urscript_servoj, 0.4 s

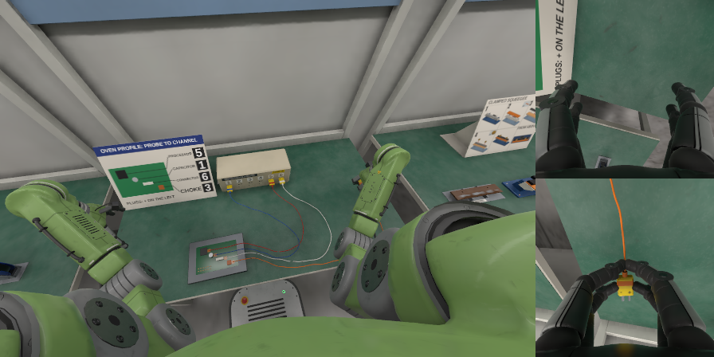R joints 40 3 31 83 134 129 3, 451 -512 94, 19 -17 -97, 0 98 -17, 0, tips 19 -3 147, 18 6 148, -18 18 146, -18 -16 146. L joints 42 -4 57 65 114 159 86, 418 476 137, 5 -3 -100, -96 -27 -4, 126, tips 18 74 147, 18 -74 147, -18 -74 147, -18 74 147. Torso joints 779. Base. Head -11 55. Camera 103 -13 765, 56 -11 -82, -18 -98 0
servoj([0.7027, 0.0554, 0.5390, 1.4558, 2.3312, 2.2429, 0.0465]) # right
rq_move(255) # right
set_thumb([0.019, -0.003, 0.147]) # right
set_index([0.018, 0.006, 0.148]) # right
set_middle([-0.018, 0.018, 0.146]) # right
set_ring([-0.018, -0.016, 0.146]) # right
servoj([0.7261, -0.0647, 0.9970, 1.1278, 1.9909, 2.7784, 1.5036]) # left
rq_move(0) # left
set_thumb([0.018, 0.074, 0.147]) # left
set_index([0.018, -0.074, 0.147]) # left
set_middle([-0.018, -0.074, 0.147]) # left
set_ring([-0.018, 0.074, 0.147]) # left
set_torso([0.779])
set_base([0.000, 0.000, 0.0000])
set_head([-0.1850, 0.9593])

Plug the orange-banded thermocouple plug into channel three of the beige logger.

servoj([0.5136, -0.1932, 0.5273, 1.7859, 2.4161, 2.1162, 0.3211]) # right
set_thumb([0.019, 0.027, 0.125]) # right
set_index([0.018, -0.038, 0.113]) # right
set_middle([-0.018, -0.024, 0.120]) # right
set_ring([-0.018, 0.026, 0.119]) # right
servoj([0.7258, -0.0634, 0.9954, 1.1276, 1.9919, 2.7780, 1.5044]) # left
set_base([0.000, 0.000, -0.0001])
